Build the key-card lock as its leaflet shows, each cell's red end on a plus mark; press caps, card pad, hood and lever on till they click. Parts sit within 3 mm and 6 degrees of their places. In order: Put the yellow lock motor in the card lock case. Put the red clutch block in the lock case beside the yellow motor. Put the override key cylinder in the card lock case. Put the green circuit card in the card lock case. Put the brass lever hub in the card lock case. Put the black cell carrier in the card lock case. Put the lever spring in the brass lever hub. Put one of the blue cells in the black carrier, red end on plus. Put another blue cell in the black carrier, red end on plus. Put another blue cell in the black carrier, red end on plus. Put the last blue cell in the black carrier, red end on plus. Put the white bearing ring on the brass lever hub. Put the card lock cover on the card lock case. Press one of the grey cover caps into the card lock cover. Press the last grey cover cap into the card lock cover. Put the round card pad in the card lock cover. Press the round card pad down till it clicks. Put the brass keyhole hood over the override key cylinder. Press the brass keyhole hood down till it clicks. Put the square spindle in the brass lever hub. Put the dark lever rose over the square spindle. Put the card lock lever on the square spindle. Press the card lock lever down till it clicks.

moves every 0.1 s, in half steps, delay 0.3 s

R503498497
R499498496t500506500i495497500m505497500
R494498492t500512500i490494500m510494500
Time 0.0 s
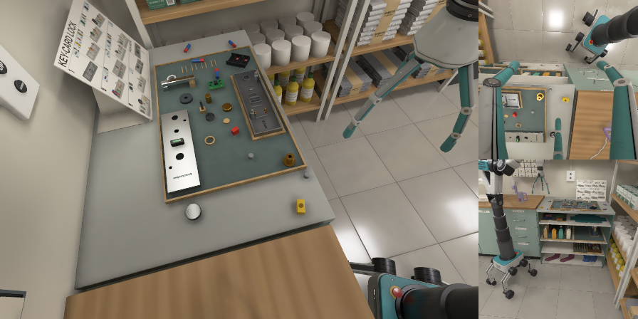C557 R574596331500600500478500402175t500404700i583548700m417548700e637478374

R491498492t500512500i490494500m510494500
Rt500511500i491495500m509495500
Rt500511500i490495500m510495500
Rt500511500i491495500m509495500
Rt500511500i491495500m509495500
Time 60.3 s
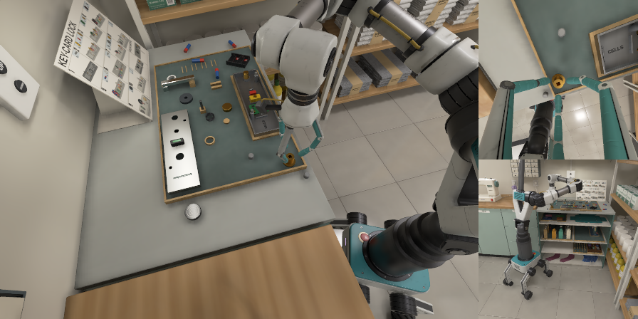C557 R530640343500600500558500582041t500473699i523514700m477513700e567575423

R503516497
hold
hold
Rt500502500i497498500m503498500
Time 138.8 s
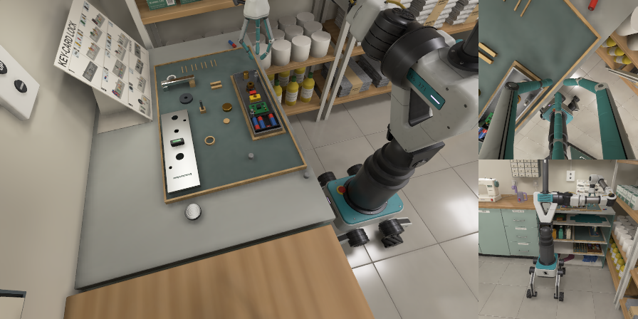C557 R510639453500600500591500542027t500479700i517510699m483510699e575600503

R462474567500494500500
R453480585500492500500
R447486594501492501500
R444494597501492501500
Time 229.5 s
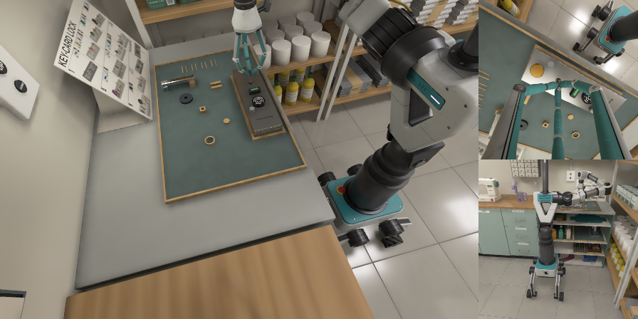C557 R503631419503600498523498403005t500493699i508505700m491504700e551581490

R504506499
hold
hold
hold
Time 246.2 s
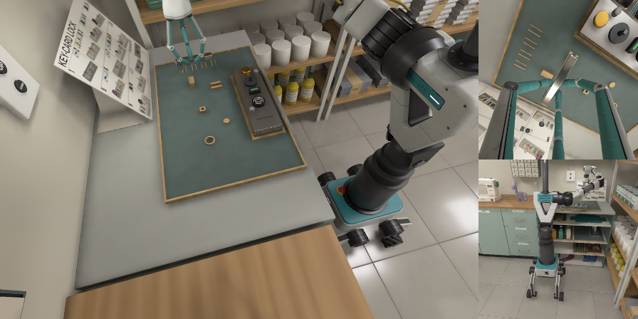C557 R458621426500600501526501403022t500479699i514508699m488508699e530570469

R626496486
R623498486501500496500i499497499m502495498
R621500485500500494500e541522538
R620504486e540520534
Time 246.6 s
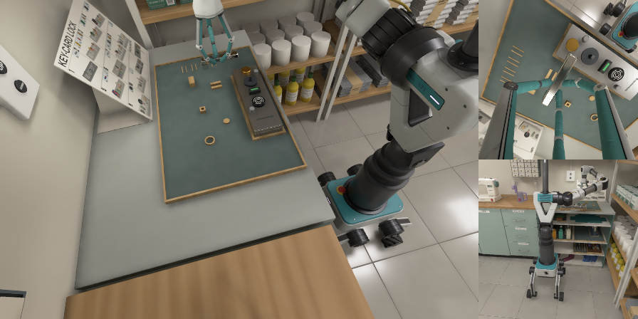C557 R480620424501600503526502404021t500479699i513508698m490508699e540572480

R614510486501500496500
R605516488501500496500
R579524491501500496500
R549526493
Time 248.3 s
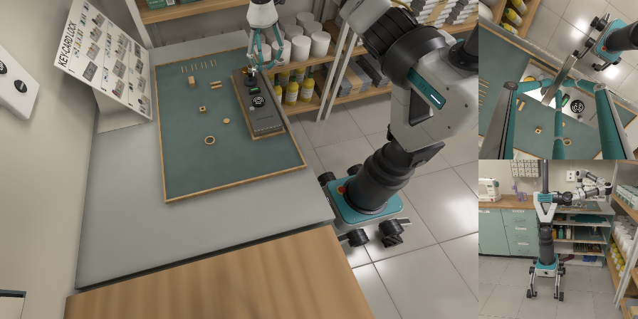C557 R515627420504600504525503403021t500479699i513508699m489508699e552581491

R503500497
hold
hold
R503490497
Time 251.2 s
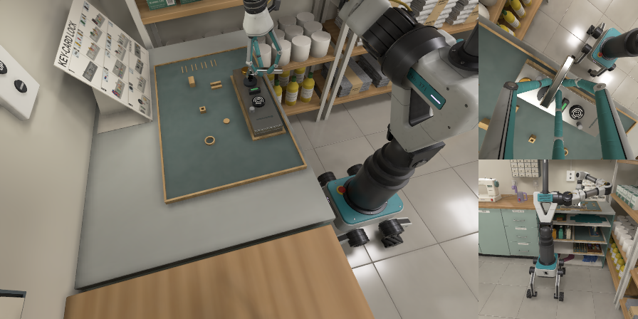C557 R515631420512599505530501404023t500477700i514509699m488508699e550581490

Rt500498499m492504500
Rt500500499i504502501
Rt500501501m497501501
R504494499t500501501
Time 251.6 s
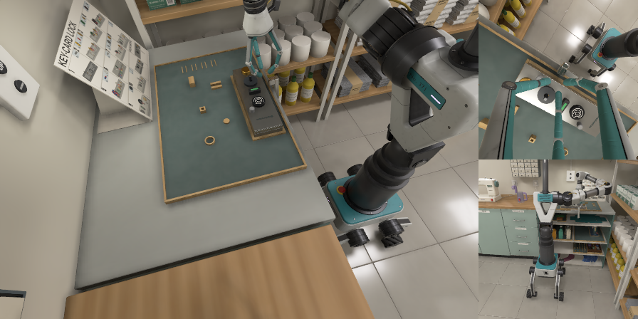C557 R514631420512599505530501405030t500475700i518510699m484510699e550581490

R504478499
R500462497499500501500
R483456497497502509500
R466462497494504514500e506490500
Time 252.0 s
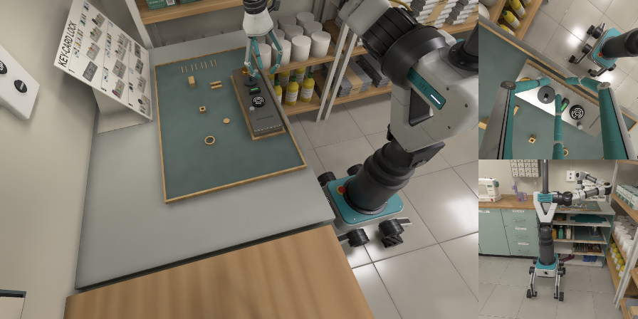C557 R515631420512599505530501405038t500474700i522512700m478513700e550581490

R453476499494506517500e507492501
R453488499494508517500
R467496499496506513500
hold
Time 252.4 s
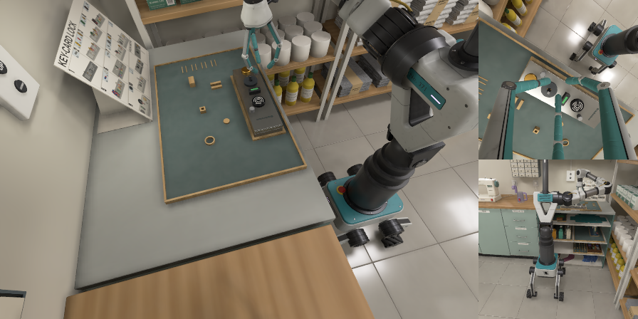C557 R511625420508600503529501404038t500475700i522512700m478513700e550579489

hold
hold
hold
Rt500506501i499500501m501499501
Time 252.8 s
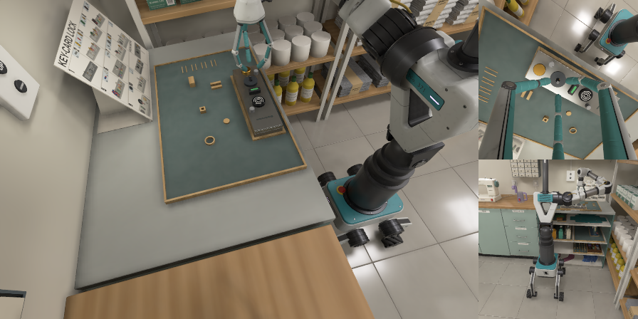C557 R504624420501600500525500403038t500475700i522512700m478513700e551579490

Rt500530503i493498505m500500507
Rt500562496i485496510m514491510
Rt500583479i478494510m521487510
Rt500565474i481495505m518488505
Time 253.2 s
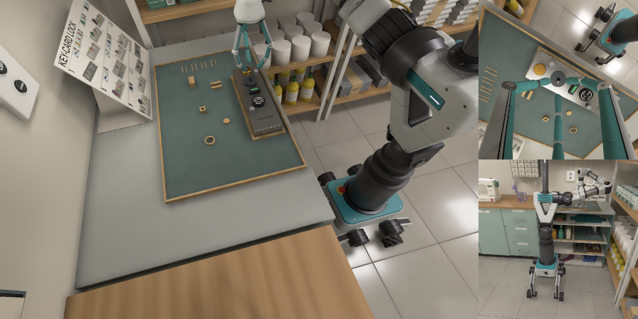C557 R504624420500600500525500403037t500476700i522512700m478513700e551579490

Ri489497501m510494501
Rt500510493m502499500
Rt500498502i498498499m502501499
Rt500485510i495494490m503501491
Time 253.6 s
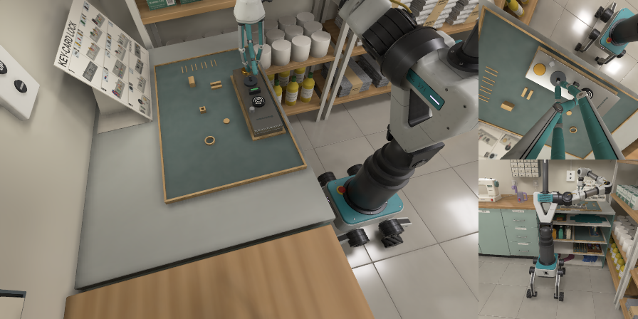C557 R504624420500600500525500403040t500564684i503508712m493502713e551579490

Rt500454520i499494467m500503468
Rt500437521i508498444m494508445
Rt500449510i515502446m488513447
Ri512504466m487513471
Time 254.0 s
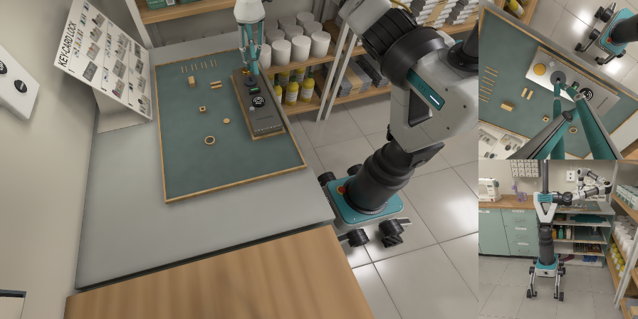C557 R504624420500600500525500403040t500568682i499508710m497498710e551579490

Rt500478506m497506486
Rt500495500i503501497m497502497
hold
R504496499500490500500
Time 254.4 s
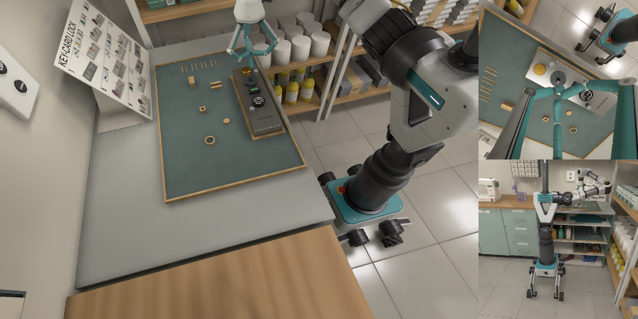C557 R504624420500600500525500403008t500505699i511507649m489506649e551579490

R506494500500472500500
R507494501500448500500
R510494501500430500500
R511494503500416500500
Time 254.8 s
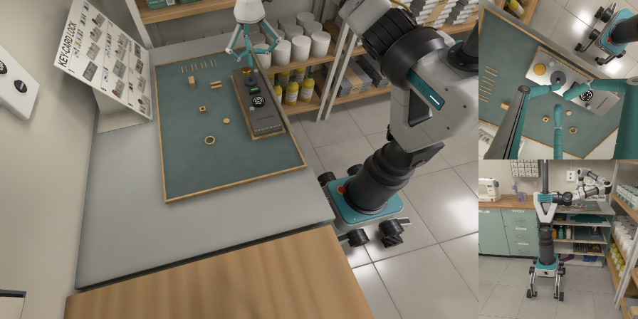C557 R504624420500600500526500404009t500500699i514508646m486508646e551579490

R513492504500410500500
R511492506500408500500e509506506
R511492506500410500500e510504507
R511492503500418500500
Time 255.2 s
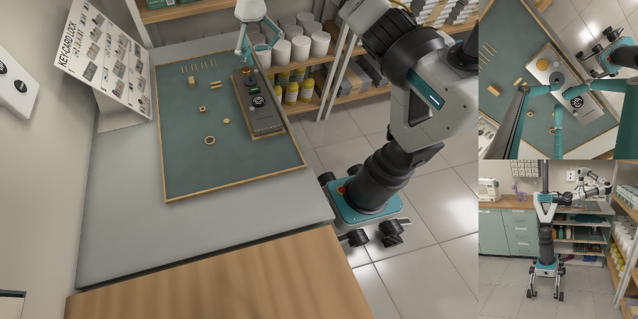C557 R505623420500600500561500421009t500500699i514508646m486508646e551580490

R510492501500430500500
R507496501500450500500
R503496500500472500500
hold
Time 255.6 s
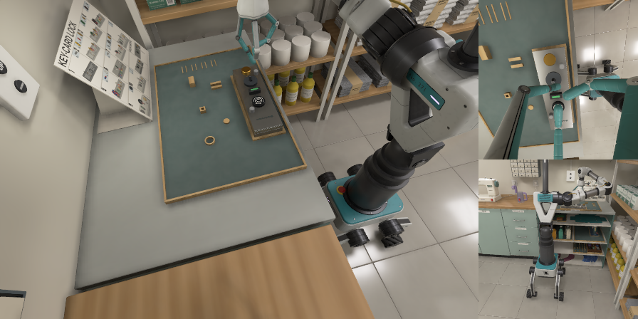C557 R507622421500600500594500465009t500500699i514508646m486508646e552581491

hold
hold
R504498499t500499501i500500501m500500501
Rt500486505i505503515m495503515
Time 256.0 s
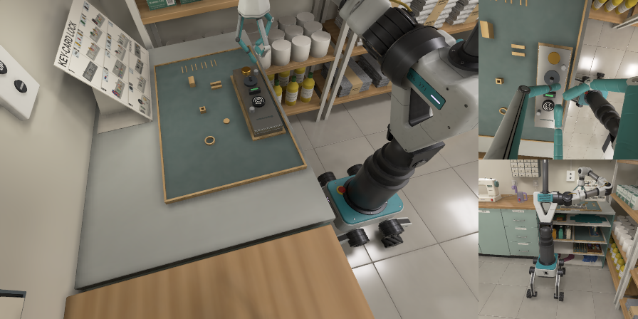C557 R507622422500600500599500487009t500500699i514508646m486508646e552581491

Rt500455508i524514540m476514540
Rt500430504i551530549m449530549
Rt500428495i560535532m440534533
Rt500451492i540523511m460523512
Rt500477494i517510500m483510500
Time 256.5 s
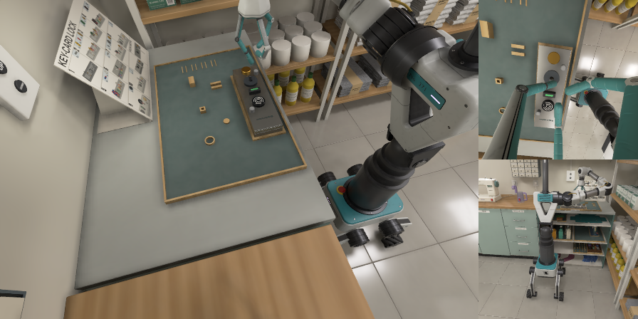C557 R508622422500600500599500487036t500480706i523513667m477513667e552581491

hold
hold
B499500500
B494500500
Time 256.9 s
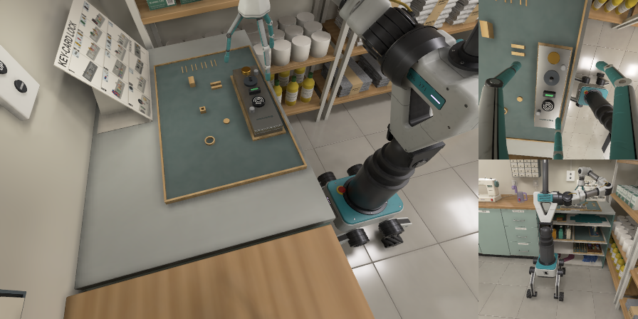C557 R508622422500600500599500487175t500405700i582548700m418548700e552581491

B484500500
B472500500
B460500500
B451500500
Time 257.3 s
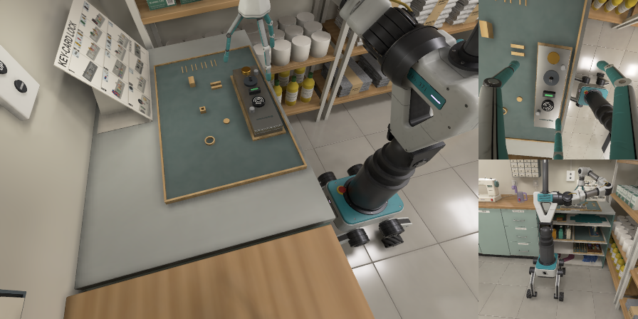C557 R508622422500600500599499487175t500403700i583548699m416549699e553581492

B444500500
B438500500
B434500500
B434500500
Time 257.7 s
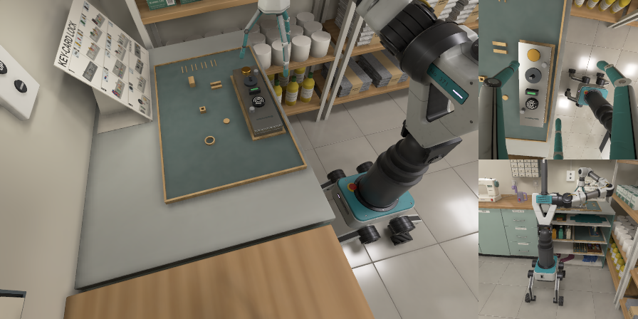C557 R524622426500600500599500487175t500403700i583548699m416549699e569581496

B435500499
B438500499
B444500500
B452500500
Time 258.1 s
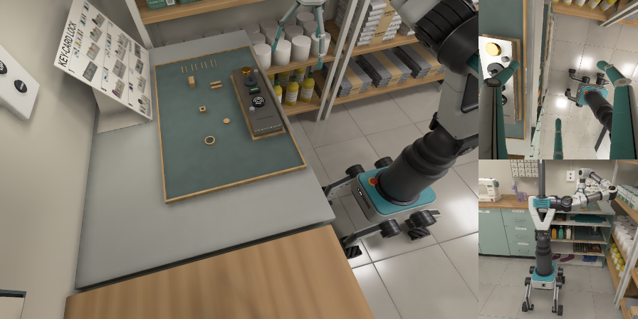C557 R551622433500600500599500487175t500403700i583548699m416549699e595581503

B462500500
B472500500
B484500500
hold
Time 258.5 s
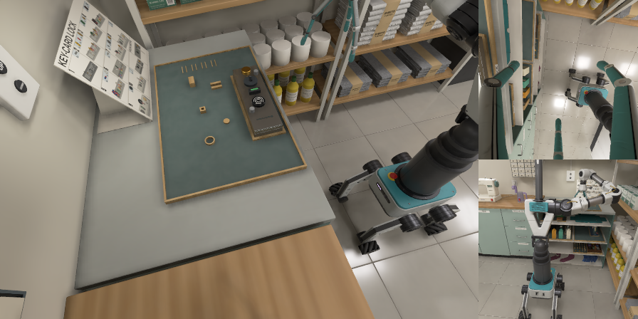C557 R574622439500600500599500487175t500403700i583548699m416549699e619581509

hold
hold
hold
R504516499500506500500
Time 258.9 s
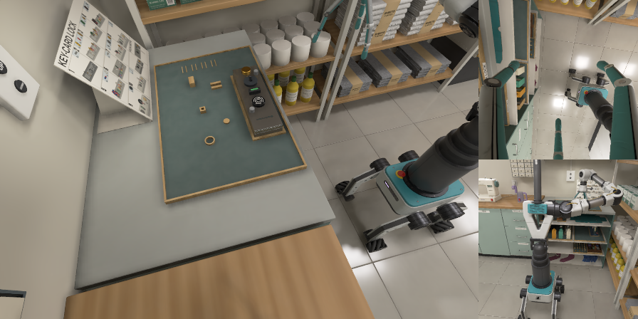C557 R582622441500600500599500487175t500403700i583548699m416549699e627581511

R500542500500512503500
R499576501500520503500
R500600503499526504500
R500618503499532504500
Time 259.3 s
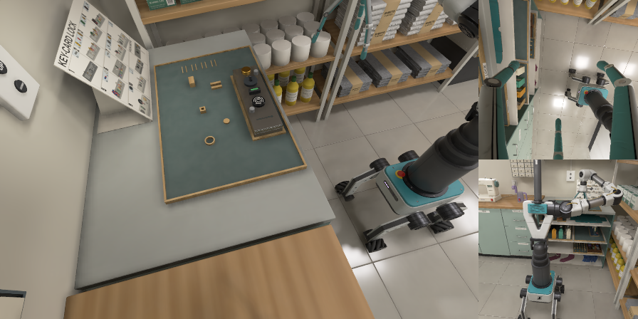C557 R582623441500600500599500486175t500403700i583548699m416549699e627581511

R500624503497534506500
R499626501497534506500
R497626503497534506500
R497626503497534506500
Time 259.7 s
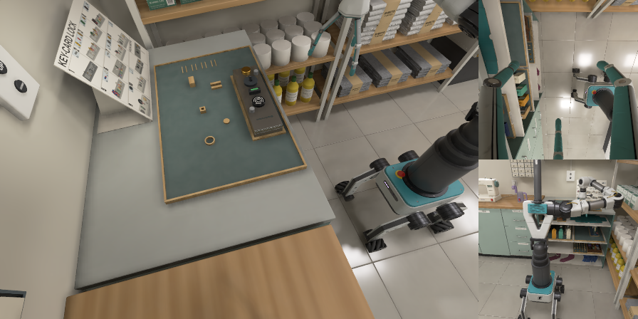C557 R581640442498600500596501472175t500403700i583548699m416549699e629588514

R499626504497534506500
R500626503496534507500
R500628503494534506500
R497628503494534506500e500514503
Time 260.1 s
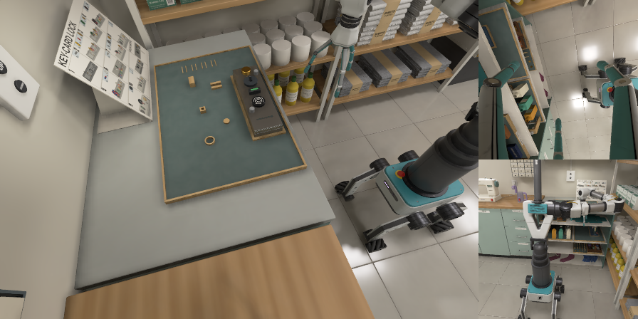C557 R580663443495600499587504452175t500403700i583548699m416549699e633595516

R497626503494536506500
R497624503496534507500
R499626504494534506500
R499628504494534506500
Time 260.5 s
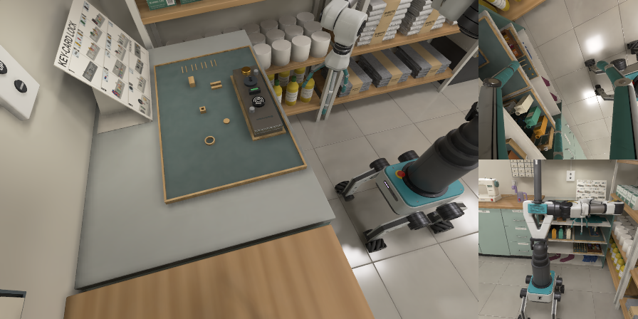C557 R579687443492600498575504434175t500403700i583548699m416549699e634600517

R497626503494534506500e466530480
R497626503494534506500e460532478
R500626503493534504500
R499628504493534504500
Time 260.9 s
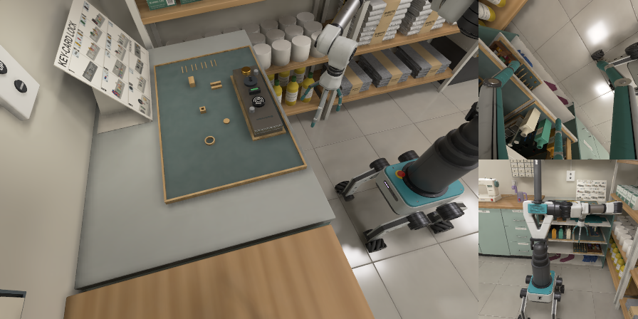C557 R578710444489599497559504419175t500403700i583548699m416549699e630602515

R499626504493534504500
R497626503493534504500
R497626503493534504500e463566461
R497626503493534504500e466572458
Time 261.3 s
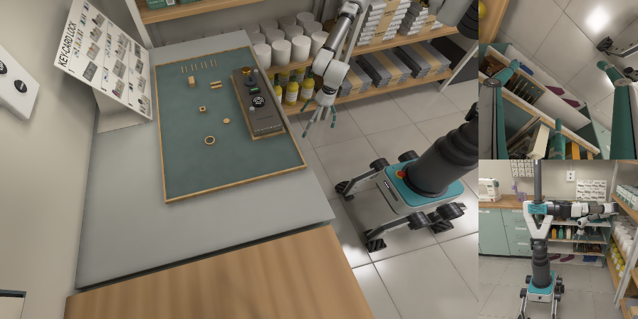C557 R577733445486599496540502408175t500403700i583548699m416549699e622608510

R500626503492534506500e473580456
R499626501492534506500e486590458
R499626501492534506500e501600462
R497626503492534506500e517610463
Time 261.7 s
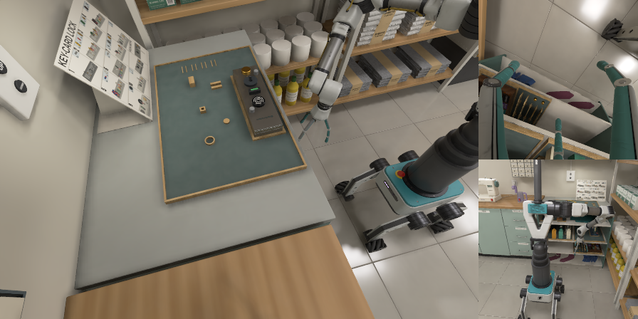C557 R576757446483598495519499402175t500403700i583548699m416549699e614618503

R499626504492532506500e531616463
R497624503492532506500e541618461
R499616504493530504500e546614459
R499596504493526504500e542594460
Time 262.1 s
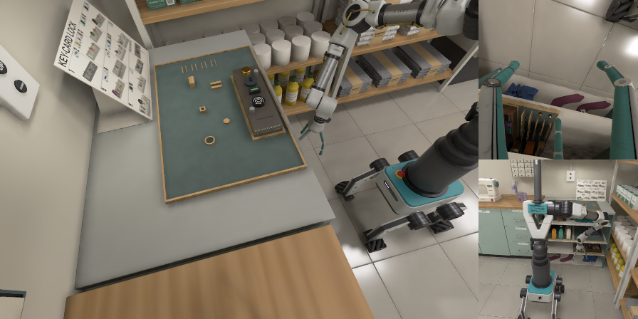C557 R575780446479598494498494400175t500403700i583548699m416549699e613635495

R499568504494520503500e535570467
R500536503
hold
hold
